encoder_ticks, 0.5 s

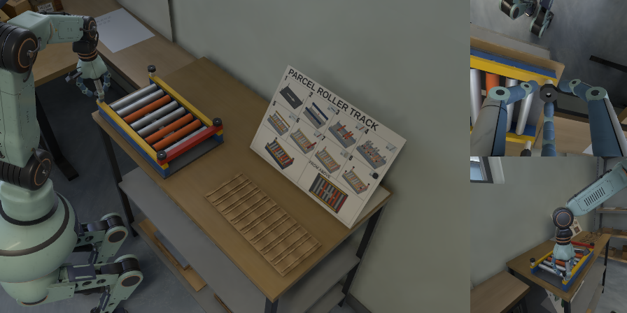R joints -50 -5 118 -11 59 -38, 242 260 97, -1 0 -100, -5 100 0, 40, tips 0 -28 147, 25 14 146, -24 14 146. Torso joints 89. Base. Camera 155 -1009 1108, 28 60 -75, 90 -43 0
1479,1997,3391,1922,2720,1618,40,0,-28,147,25,14,146,-24,14,146,89,0,0,2048

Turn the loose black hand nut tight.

1467,1997,3393,1912,2722,859,40,0,-29,146,24,14,146,-25,14,146,89,0,0,2048
